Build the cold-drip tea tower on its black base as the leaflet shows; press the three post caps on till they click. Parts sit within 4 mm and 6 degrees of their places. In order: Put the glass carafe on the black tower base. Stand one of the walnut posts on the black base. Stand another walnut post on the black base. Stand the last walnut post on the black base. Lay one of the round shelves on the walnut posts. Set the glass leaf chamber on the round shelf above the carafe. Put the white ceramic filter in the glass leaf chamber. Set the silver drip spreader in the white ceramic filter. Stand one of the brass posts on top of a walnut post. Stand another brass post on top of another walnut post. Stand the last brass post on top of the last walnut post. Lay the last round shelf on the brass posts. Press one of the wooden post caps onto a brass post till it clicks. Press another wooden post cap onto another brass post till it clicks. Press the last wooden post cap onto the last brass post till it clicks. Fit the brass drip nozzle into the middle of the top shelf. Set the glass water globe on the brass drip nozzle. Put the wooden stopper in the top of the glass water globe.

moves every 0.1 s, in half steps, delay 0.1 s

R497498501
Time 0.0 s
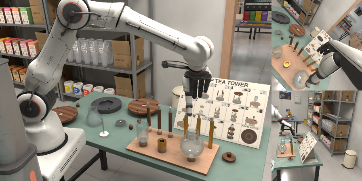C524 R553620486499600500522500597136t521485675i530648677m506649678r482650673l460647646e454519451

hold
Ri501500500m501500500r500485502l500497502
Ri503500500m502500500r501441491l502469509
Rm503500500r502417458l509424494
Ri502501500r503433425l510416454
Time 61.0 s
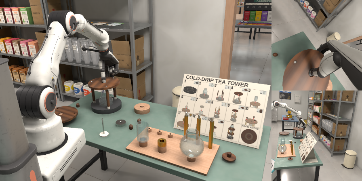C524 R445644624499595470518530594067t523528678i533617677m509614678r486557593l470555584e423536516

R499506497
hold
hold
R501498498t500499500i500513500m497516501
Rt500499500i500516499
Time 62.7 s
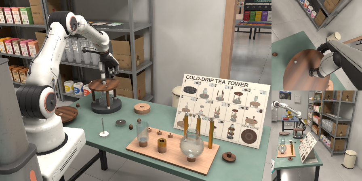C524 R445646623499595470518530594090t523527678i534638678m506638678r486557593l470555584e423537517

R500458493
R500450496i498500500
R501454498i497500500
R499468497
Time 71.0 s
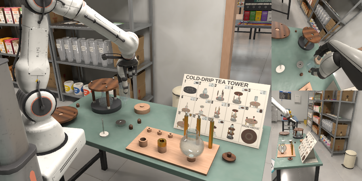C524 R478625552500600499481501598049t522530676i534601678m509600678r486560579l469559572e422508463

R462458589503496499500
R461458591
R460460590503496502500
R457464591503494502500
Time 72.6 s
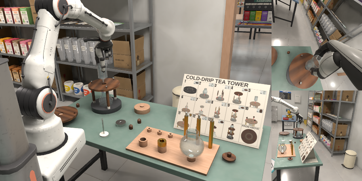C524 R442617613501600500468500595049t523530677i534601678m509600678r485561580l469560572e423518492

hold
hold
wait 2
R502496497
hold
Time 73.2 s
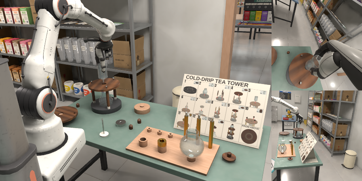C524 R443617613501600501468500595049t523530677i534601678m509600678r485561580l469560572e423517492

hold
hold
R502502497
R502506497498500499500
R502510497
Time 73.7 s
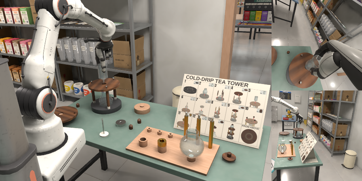C524 R443618612501600500468500595049t523530677i534601678m509600678r485561580l469560572e423517492

R501512498
R499516497t501519496i498490498
R499518497
R501522498
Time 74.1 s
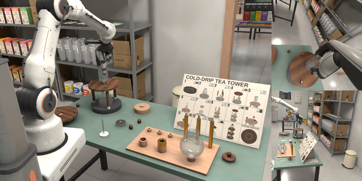C524 R443621612501600500468501595049t523530677i534601678m509600678r485561580l469560572e424518493

R501528498
R499526497
R499518497
hold
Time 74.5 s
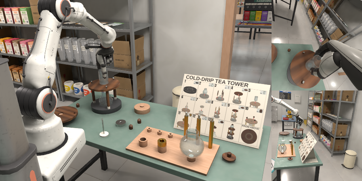C524 R443627612501600500468501595049t523530677i534601678m509600678r485561580l469560572e424519495

R501500498
hold
Rt500519496
Rt500514498i499493499m500493498
Rt500505499i500498499m500498499
Rt500499500i500501500m500501500
Rt500499500i500501500m500501500
Rt500499500i500502500m500502500
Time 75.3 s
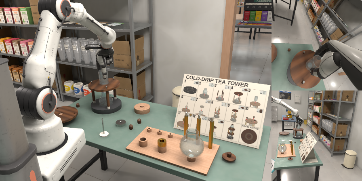C524 R443628612501600500468500595053t522528677i534603678m509602678r485561580l469560572e425520495

Rt500498500i500502500m500502500
Rt500495500i500506500m500507500r500499502l500499502
Rt499491500i500509500m500510500r500498506l500500504
Rt499494500r500499505l500499505
Rr500498509l501497508
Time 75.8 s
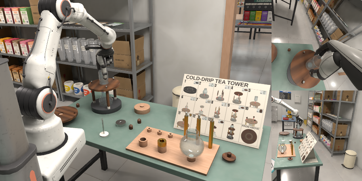C524 R443628612501600500468501595068t522521677i534611678m509611678r486559584l469559576e425520495

Rl502496505
Rr500499506l501498504
Rl501500503
R498486499r500500502
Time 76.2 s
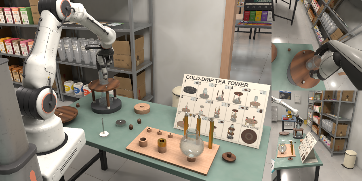C524 R443628612501600500468501595072t521520677i534613678m509613678r486557592l469555582e425520495

R498472499
R499456497
R502450497
R501454498
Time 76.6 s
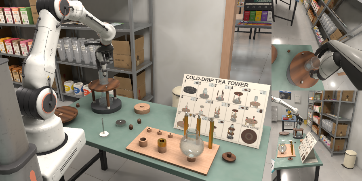C524 R443621612501600500468500595072t521520677i534613678m509613678r486557593l470556584e424518493

R501468498
R499482497
hold
hold
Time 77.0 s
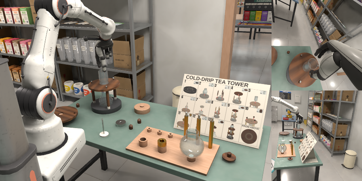C524 R443616612501600500468500595072t521520677i534613678m509613678r486557593l470556584e423517491

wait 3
Rt500496501i499506502m500494498
Rt500486502i495517503m498471483
Rt500474500i493523501m499453456
Rt500473498i492525497m500461444
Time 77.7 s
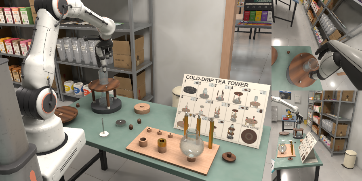C524 R443616612501600500468501595078t521509678i531627681m507590666r486557593l470556584e423517491

Rt500480497i492517496m502482455
Ri495509497m501497475
Rm501499489
Rm500500495
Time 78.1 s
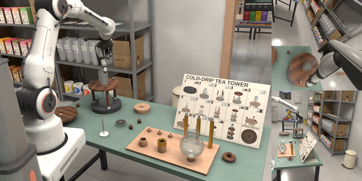C524 R443616612501600500468501595099t521485675i522648676m509562609r486557593l470556584e423517491

R499498497t500502501i500498501
R495500485500494500500t500508502i500492502
R487502467500488500500t500512501i500489501
R479504444502482501500t500513501i500489501
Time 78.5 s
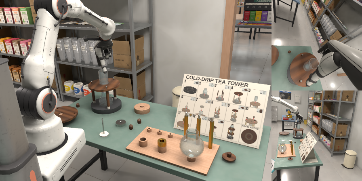C524 R442616610501600500465501594091t521489676i522642678m509562606r486557593l470556584e423517491

R473508422500474500500i499488500
R472514408499470502500i500488500
R475520403499470502500t500503498i500489500
R485528401496472502500t500508499i500489500
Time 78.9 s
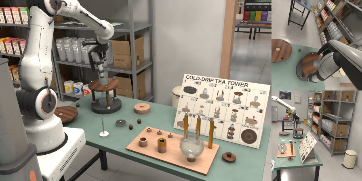C524 R437619593501600501448499585072t521501677i521626678m509562606r486557593l470556584e421513482

R495536400496476502500t500510500i500488499
R511544405496482502500t500512500i500489493
R521550408497486501500t500512500i501488484
R526554411497488501500t500510498i502489481
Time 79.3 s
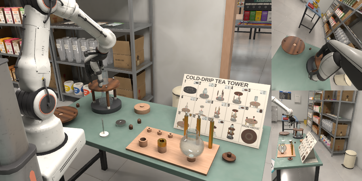C524 R437627573500600502435499576050t522514677i522609673m509562606r486557593l470556584e419510474

R528556412496492500500t500509493i502490487
R527556414496494500500t501509485i502490495
R527556414497494501500t501510481i501491499
R529556413497494501500t501510486
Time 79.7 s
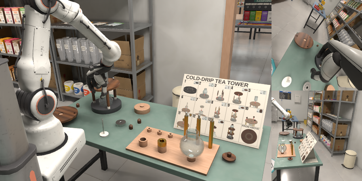C524 R442639554500600501430499572029t523528665i524595657m509562606r486557593l470556584e421509470

R529558413t501510493i500496500
R525556420496496500500t501508498
R520552429t501506500
R516542449497498498500t501504500
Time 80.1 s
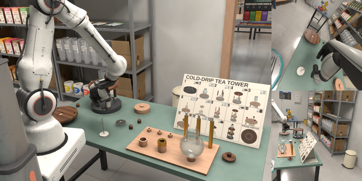C524 R448651536499600501428499569015t524540655i525590657m509562606r486557593l470556584e426510470

R511532469498498499500
R505518484498498499500t500499499i500498499
Rt500502499i501495498m500500498r500500498l500500499
Rt500499500i500499499m500501500r500500501l500500501
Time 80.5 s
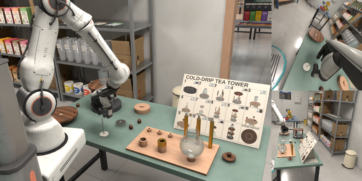C524 R450657531499600501427499568012t524542654i525590657m509562606r486557593l470556584e430511471

Rt500503499i500497499m500500499r500500499l500500499
Rt500501501i500502501m500500501r500500501l501500501
Ri500501501
R500500500
hold
R500500500
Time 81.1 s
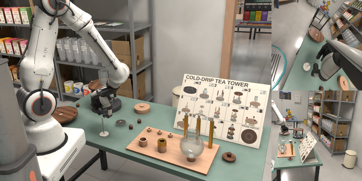C524 R450657531500600500427500568010t525544655i525589657m509562605r486557594l470556585e430511471

hold
hold
R497516501
R497532501
R499538502
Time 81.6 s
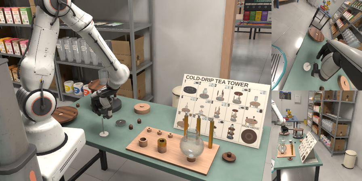C524 R450659531500600500427500568010t525544655i525589657m509562605r486557594l470556585e431512472

R500532500
R499518497
R498504499
hold
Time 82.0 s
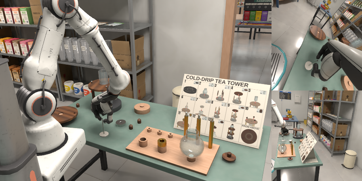C524 R450665531500600500427500569010t525544655i525589657m509562605r486557594l470556585e436514476

hold
Rt500503500i500497500
R501500498t500505500i500495500
Ri501495500
Rt500504500i501494500
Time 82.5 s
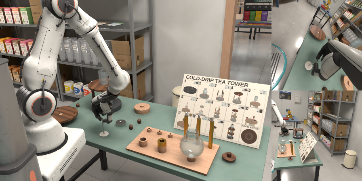C524 R450665531500600500427500568005t525547655i525586657m509561605r486557594l470556585e436514476

Ri501494500
Rt500503500i500494500
Rt500503499i500494499
Rt500504499i501494499
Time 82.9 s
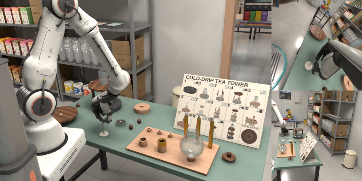C524 R450665531500600500427500568000t525551655i526579657m509561605r486557594l470556585e436514476

Rt500504500i500499500
Rt500501499i500498499r500500499l500500499
Rt500502498i500497498m500500496r500500496l500500496
Ri501496497l501500496
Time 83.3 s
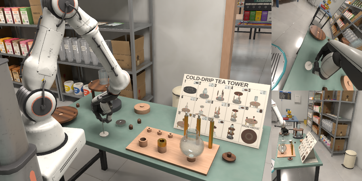C524 R450665531500600500427500568000t524552655i526577657m509561605r486557593l470556584e436514476

Rt501504499i501495498m500500495r500500496l501501496
Rm500500495r500500496l501501496
Rr500501496
Ri500497498m500500496r500501496l500501497
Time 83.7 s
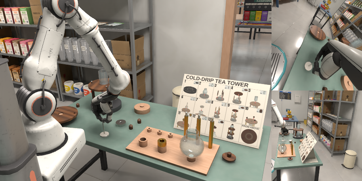C524 R450665531500600500427500568000t525552655i527576657m509562598r486557587l470557578e436514476

Rt500504498m500500496r500501496l500501497
R500496500
R498484503m500501497r500502498l500501498
R497466512
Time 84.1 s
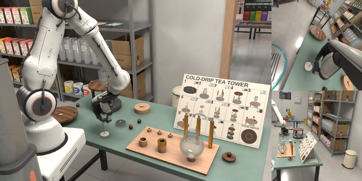C524 R450665531500600500427500568000t524553654i526576657m509562594r486558583l470558575e436514476

R497448533m500501498r499502498
R496434551
R494424566
R493420572
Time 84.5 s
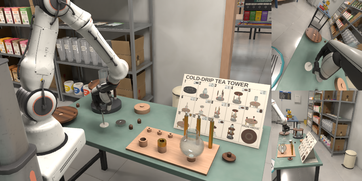C524 R449653539500600500427500568000t524553654i526576657m509563591r486560581l469559574e430512473

R493420577
R494422575
R494420575
R494420575
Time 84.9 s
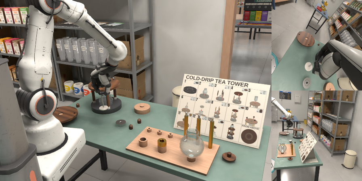C524 R448636556500600499427501568000t524553654i526576657m509563591r485560581l469559574e424510472

R493420577
R492420574
R490418573
R490418573
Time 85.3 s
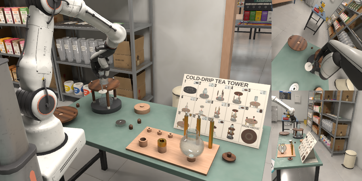C524 R446618573500600499427501568000t524553654i526576657m509563591r485560581l469559574e423511475

R491422576
R492426578
R492438586
R491454592
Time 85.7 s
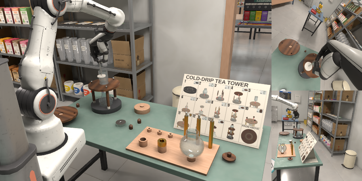C524 R444602590500600499427501568000t524553654i526576657m509563591r485560581l469559574e424513482

R494476594
R497496589
R498512563
R500518537
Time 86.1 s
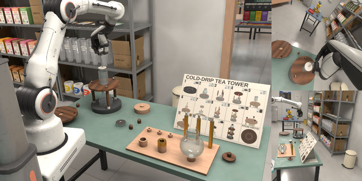C524 R443598610500600498427501568000t524553654i526576657m509563591r485560581l469559574e428522497

R500512516
hold
hold
hold
